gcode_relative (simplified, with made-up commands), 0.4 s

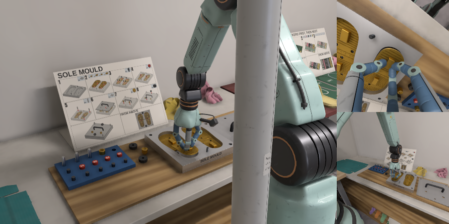R 423 -75 71, 0 1 -100, 1 100 1, 7, tips 0 -24 145, 5 2 146, -5 2 145. Base. Camera -297 527 657, 73 -53 -44, -58 -82 3

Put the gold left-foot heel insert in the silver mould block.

G91 G1 X0.4 Y-1.0 Z-2.4 A0.0 B0.0 C0.0 S16.6
